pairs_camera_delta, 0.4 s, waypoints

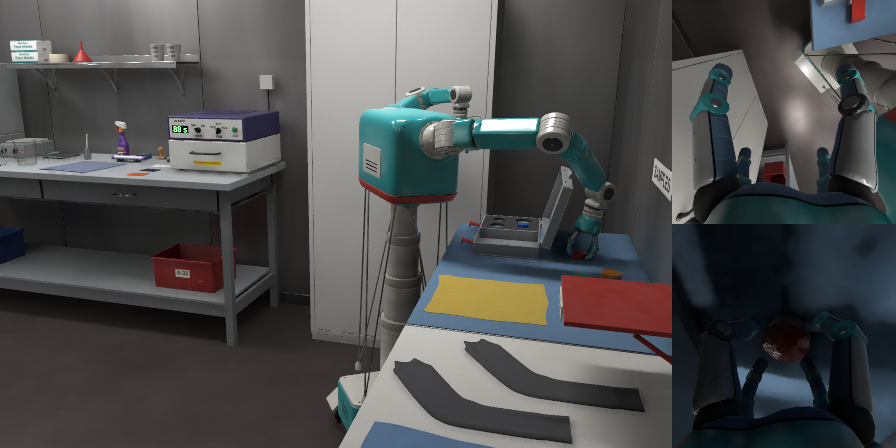R 796 93 2047, -19 93 31, 42 36 -83, 61, tips 0 -36 124, 37 0 123, 0 38 123, -37 0 123. L 499 -309 2544, 1 97 26, 27 24 -93, 126, tips 0 73 123, 73 0 123, 0 -73 123, -73 0 123. Base. Camera 628, -1 -97 -25

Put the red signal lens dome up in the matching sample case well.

R: position x=+1 y=+1 z=-1 grip=-8 thumb thumb_x=+0 thumb_y=+1 thumb_z=+0 index index_x=-3 index_y=+0 index_z=+1 middle middle_x=+0 middle_y=-2 middle_z=+0 ring ring_x=+3 ring_y=+0 ring_z=+1 | L: position x=+0 y=+0 z=+0 | base forward=+0 left=+0 turn_left=+0.0
